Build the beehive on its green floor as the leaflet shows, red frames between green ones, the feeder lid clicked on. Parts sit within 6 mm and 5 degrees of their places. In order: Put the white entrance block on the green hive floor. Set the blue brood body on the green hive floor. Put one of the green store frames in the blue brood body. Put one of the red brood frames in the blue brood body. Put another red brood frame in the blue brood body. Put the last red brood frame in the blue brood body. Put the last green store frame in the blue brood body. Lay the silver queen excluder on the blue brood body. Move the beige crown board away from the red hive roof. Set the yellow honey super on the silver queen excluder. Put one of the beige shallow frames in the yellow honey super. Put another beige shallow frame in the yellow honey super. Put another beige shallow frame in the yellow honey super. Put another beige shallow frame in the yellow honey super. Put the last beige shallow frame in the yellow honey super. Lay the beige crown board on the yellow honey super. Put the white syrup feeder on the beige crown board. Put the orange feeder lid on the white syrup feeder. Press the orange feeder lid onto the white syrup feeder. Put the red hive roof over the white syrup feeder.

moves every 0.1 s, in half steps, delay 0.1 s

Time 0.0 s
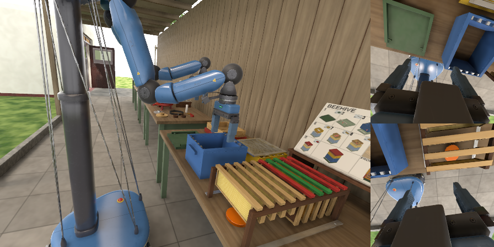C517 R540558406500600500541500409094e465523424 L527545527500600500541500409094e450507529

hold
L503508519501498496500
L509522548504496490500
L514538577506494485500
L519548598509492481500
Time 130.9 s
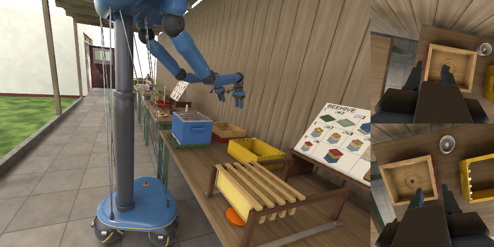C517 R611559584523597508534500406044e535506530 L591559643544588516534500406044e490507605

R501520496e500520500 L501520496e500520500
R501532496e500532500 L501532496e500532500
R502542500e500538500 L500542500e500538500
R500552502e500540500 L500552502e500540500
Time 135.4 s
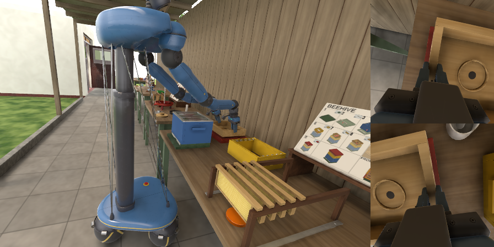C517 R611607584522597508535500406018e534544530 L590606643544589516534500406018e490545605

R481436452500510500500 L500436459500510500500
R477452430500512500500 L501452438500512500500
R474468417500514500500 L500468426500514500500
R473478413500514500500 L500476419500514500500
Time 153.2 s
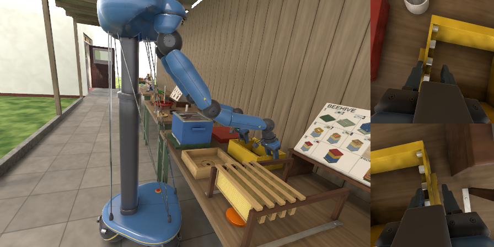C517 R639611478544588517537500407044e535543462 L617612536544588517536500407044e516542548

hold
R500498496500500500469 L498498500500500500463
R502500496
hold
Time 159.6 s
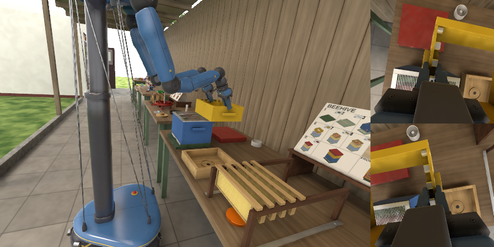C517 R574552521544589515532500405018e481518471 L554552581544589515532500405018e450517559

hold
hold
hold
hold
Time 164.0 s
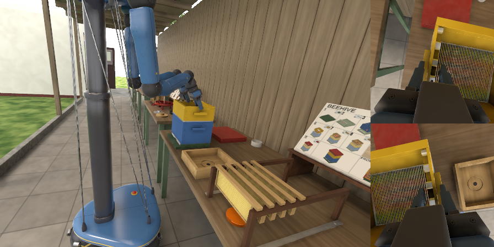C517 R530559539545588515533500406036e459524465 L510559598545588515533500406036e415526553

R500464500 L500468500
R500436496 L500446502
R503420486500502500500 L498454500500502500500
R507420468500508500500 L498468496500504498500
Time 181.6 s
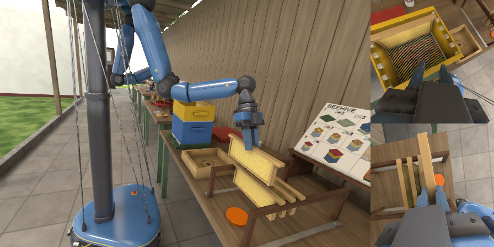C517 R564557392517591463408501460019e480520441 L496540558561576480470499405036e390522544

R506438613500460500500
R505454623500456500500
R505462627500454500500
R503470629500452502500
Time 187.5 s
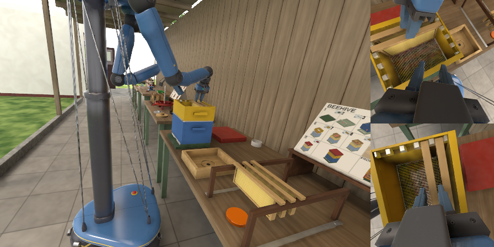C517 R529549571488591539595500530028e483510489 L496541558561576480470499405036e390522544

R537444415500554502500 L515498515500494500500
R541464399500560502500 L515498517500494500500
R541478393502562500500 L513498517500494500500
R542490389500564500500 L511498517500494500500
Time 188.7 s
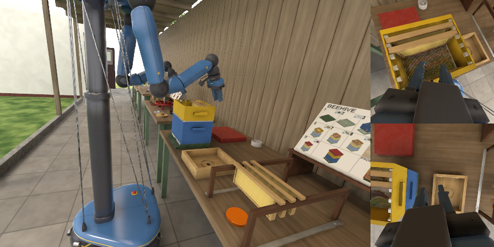C517 R554538502536591522551502414028e469523460 L502540569563576487482499402036e397524545

R533532372498562500500 L497498514500494500500
R531534372498562500500 L495498514
R529536374498560500500 L495500514500496500500
R527540374498558500500 L493500513502494500500
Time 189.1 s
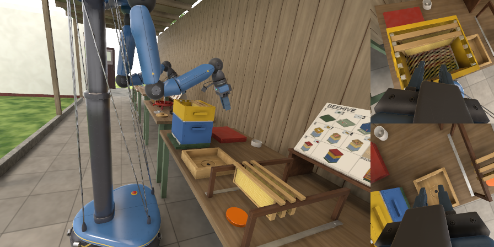C517 R561546471542591502500502400028e465524454 L501540572564576490486498401036e397524545

R527540374498558500500 L491500511
R525542374498556500500 L491500509500496500500
R523544376498556500500 L491500511500496500500
R521548377498554500500 L489500511500496500500
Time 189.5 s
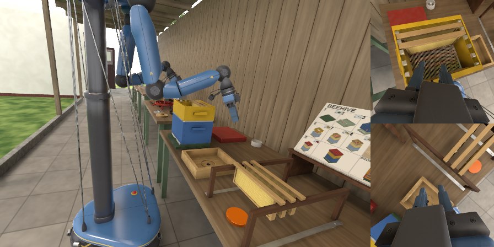C517 R567555443538591484458501409028e468524451 L500540575564576493490499401036e396524543

R520548379498554500500 L487500509500496500500
R518550379498552502500 L485500509502496500500
R516552381500550502500 L483500509502496500500
R516554383500550500500 L483500509
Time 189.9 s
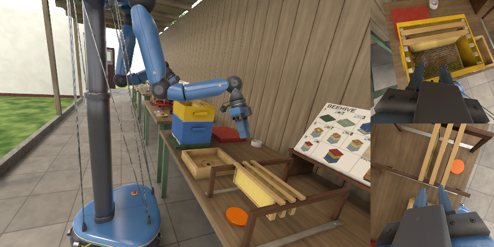C517 R571566417528591470426500433028e478521446 L497540577564576495493500400036e394523541

R514554385498548500500 L483500507500496500500
R511548399498540500500 L483500507
R509540422500532500500 L486500505502498500500
R504526452500520500500 L492500503
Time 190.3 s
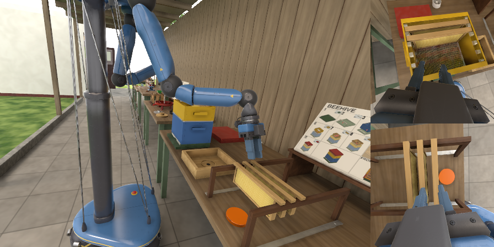C517 R574576396517591463409500459028e487517440 L493540579564576496495500400036e393523539

R502510480
R500500496 L498500502
R500498500500500500500
hold
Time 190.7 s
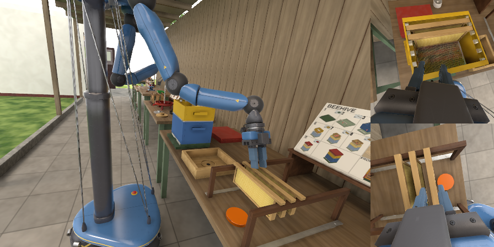C517 R574579389514591461406500467028e491514437 L492540579564576497495500400036e392522538

hold
hold
hold
R502500500
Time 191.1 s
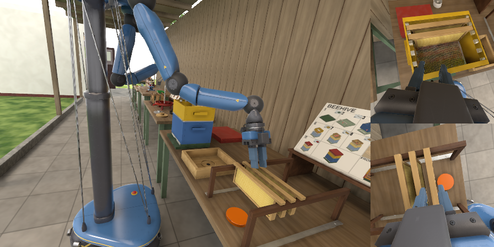C517 R574579389514591461406500467028e491514437 L492540579564576497495500400036e392522538

hold
hold
hold
R498524500500500500506
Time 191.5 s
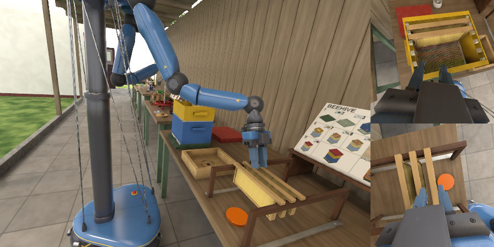C517 R575579389514591461406500467028e491514437 L492540579564576497495500400036e392522538

R498550500
R498558500
R500554500
R500546500
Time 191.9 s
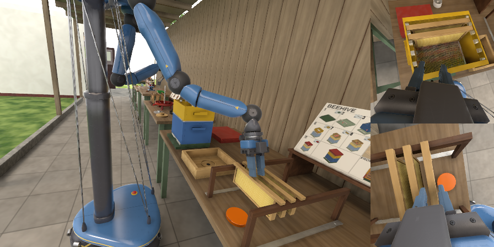C517 R574591389513591461406500467034e494512436 L492540579564576497495500400036e392522538

R500532500
R500514500
R498504502
hold
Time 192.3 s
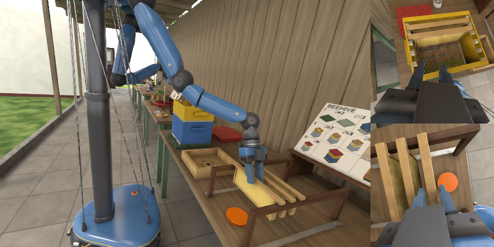C517 R574596389514591461406500467034e496511435 L492540579564576497495500400036e392522538

hold
hold
hold
R500500500500500500466
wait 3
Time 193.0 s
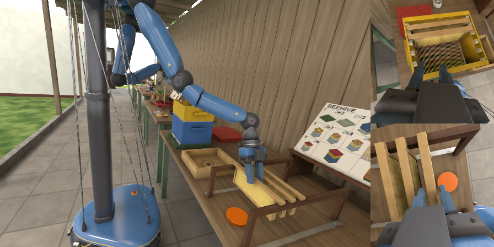C517 R574596389514591461406500467034e496511435 L492540579564576497495500400036e392522538

hold
hold
hold
hold
R500488500
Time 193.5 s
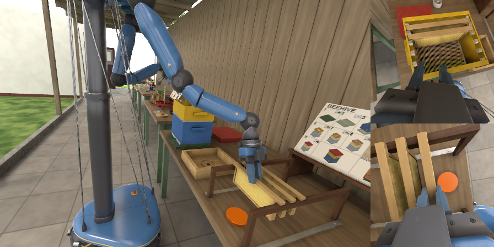C517 R574596389514591461406500467019e496511435 L492540579564576497495500400036e392522538

R500468500
R500440500
R500410500
R500390500
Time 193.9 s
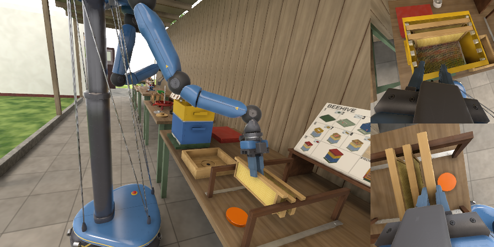C517 R574583389514591462406500467019e492514437 L492540579564576497495500400036e392522538

R502382504
R504384524500492502500
R507392555500482502500
R509408583500474500500
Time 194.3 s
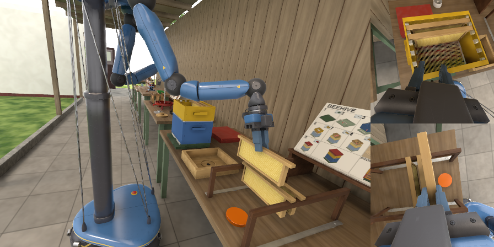C517 R575558395516591463408500461019e489515439 L492540579564576497495501400036e392522538

R509426605500466500500
R508442619500460502500
R505454625500456502500
R501464629500454500500
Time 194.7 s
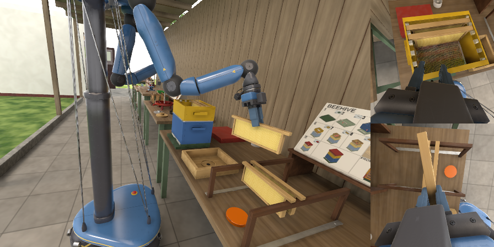C517 R576544420526591468423500436019e486518447 L492540579564576497495500400036e392522539

R499470630500452500500
R497474632500450500500
R492476636502446500500
R488482635502444500500
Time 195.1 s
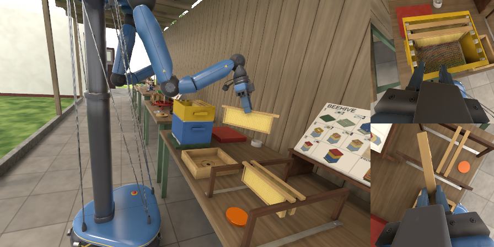C517 R576539445535591478448500415019e483519452 L492540579564576497495500400036e392522539

R484484635500444500500
R480486635500442500500
R476486634502440502500
R472488636502438502500
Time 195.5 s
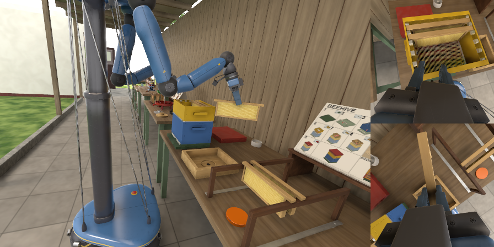C517 R572535475541591495489499401019e480520459 L492540579564576497495500400036e392522538

R470490634500436500500
R464490633500436500500
R459490631502436500500
R455492625502434500500
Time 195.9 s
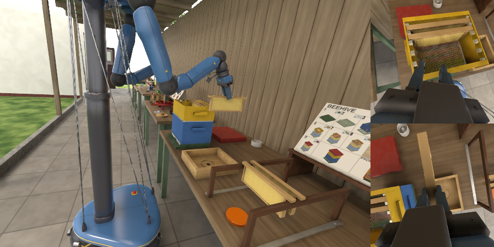C517 R563532507537591516542499409019e480519466 L492540579564576497495500400036e392522538

R451492620502434500500
R448492616502434500500
R444494610500434500500
R441494605500434500500
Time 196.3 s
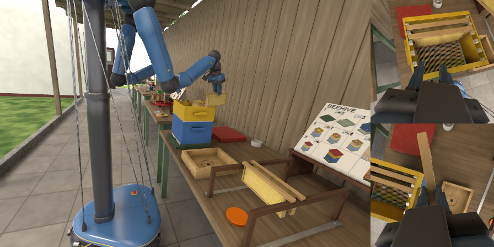C517 R553531530526591531576499436019e480518471 L492540579564576497495500400036e392522538

R437492601502436502500
R434492595502436502500
R430492588500436500500
R425492582500436500500
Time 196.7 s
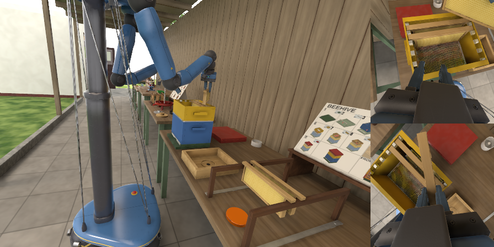C517 R539530552508591540598500480019e482514480 L492540579564576497495500400036e392522538

R421492575502436500500
R426492562502444500500
R440492543500456500500
R460494525500472502500
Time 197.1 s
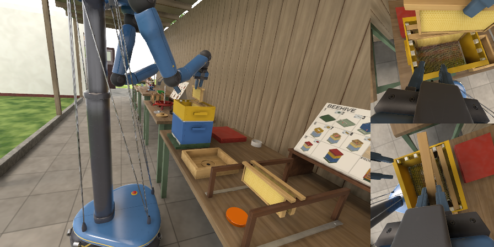C517 R522528567490591539597500525019e482511488 L492540579564576497495500400036e392522538

hold
R498500500
R500500498500500500500
hold
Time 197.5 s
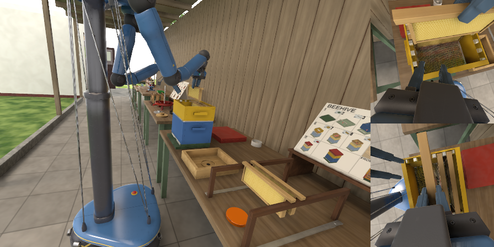C517 R519528569486591538594500533019e482510491 L492540579564576497495500400036e392522538

R500520500
R502556500502500500500
R502584500504500502500
R500592500506502503500
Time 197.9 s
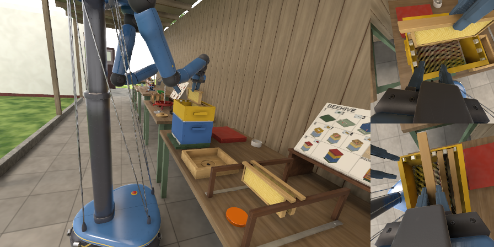C517 R519536569486591539594500533019e481511489 L492540579564576497495500400036e392522538

R500584502
R500570500
R500550498
R501530494
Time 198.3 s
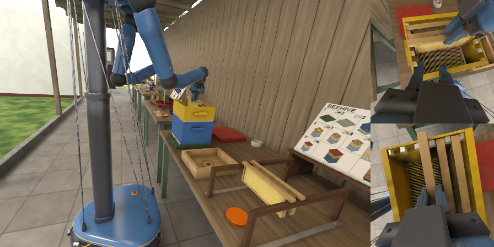C517 R519555569485590541595501533019e477514485 L492540579564576497495500400036e392522538

R501516494
R500516498496500498500
R500516500494500497500
R500510502
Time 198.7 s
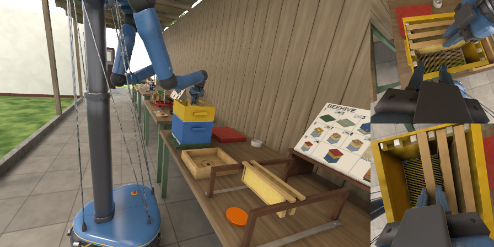C517 R519559569486591539595500533019e477514484 L492540579564576497495500400036e392522538

R500504502
hold
hold
R498502500500500500510
R498502500500500500509
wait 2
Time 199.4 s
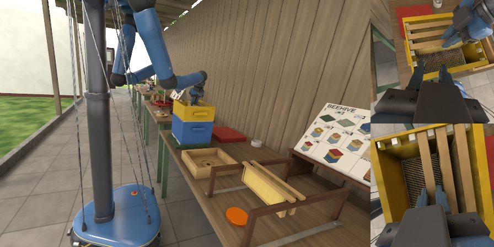C517 R519559569487591539595500533019e477514485 L492540579564576497495500400036e392522538

hold
hold
R500478500
R502444498
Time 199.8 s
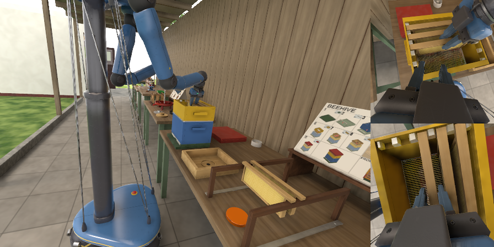C517 R519558569486591539595500533028e477514485 L492540579564576497495500400036e392522538

R509422487500510500500 L504496504
R519418462500528500500 L511490515500498502500
R532430436498544498500 L518486524498496502500
R541450419498556498500 L520482528
